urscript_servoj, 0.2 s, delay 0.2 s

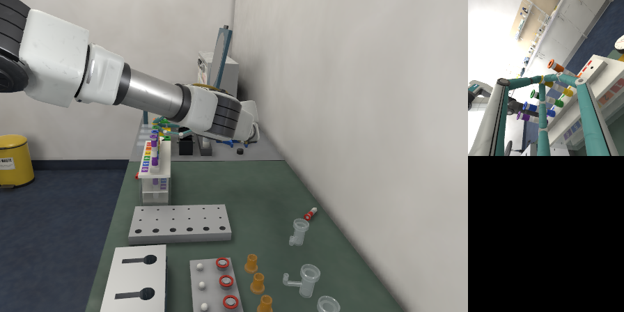R joints 44 62 -59 44 -25 106 -119, 496 -390 212, 0 98 -19, 2 -19 -98, 11, tips 0 -15 199, 9 -4 197, -10 -5 197. Torso joints 401. Base. Camera -460 -444 541, 89 -19 -40, -18 -98 8
servoj([0.7657, 1.0827, -1.0275, 0.7713, -0.4444, 1.8496, -2.0708])
rq_move(239)
set_thumb([0.000, -0.015, 0.199])
set_index([0.009, -0.004, 0.197])
set_middle([-0.010, -0.005, 0.197])
set_torso([0.401])
set_base([0.000, 0.000, 0.0000])

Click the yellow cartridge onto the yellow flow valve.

servoj([0.7702, 1.0685, -1.0384, 0.7400, -0.4620, 1.8560, -2.0819])
rq_move(194)
set_thumb([0.000, 0.019, 0.185])
set_index([-0.024, -0.014, 0.179])
set_middle([0.024, -0.014, 0.179])
set_base([0.000, 0.000, -0.0001])
